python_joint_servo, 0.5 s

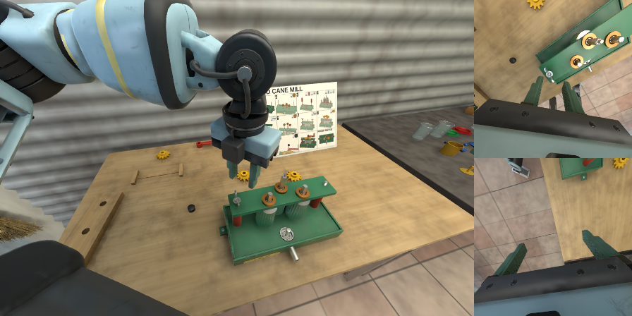R joints 2 135 38 93 129 -89 88, 487 -346 310, -1 -1 -100, 86 51 -1, 110. L joints 150 27 -100 110 -64 85 63, 426 82 225, 1 0 -100, -28 -96 0, 38. Torso joints 366. Base. Head 17 41. Camera 205 28 475, 72 22 -66, 30 -96 0
right.servo_j([0.028, 2.360, 0.668, 1.624, 2.244, -1.560, 1.533])
right.gripper.move(0.110)
left.servo_j([2.611, 0.469, -1.749, 1.911, -1.120, 1.487, 1.101])
left.gripper.move(0.038)
torso.move(0.366)
base.move(0.000, 0.000, 0.000)
head.move(0.300, 0.719)

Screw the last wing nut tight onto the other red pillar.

right.servo_j([0.038, 2.359, 0.669, 1.636, 2.245, -1.561, 1.543])
left.servo_j([2.615, 0.478, -1.747, 1.926, -1.119, 1.485, 1.106])
base.move(0.053, -0.028, -0.159)
head.move(0.298, 0.719)
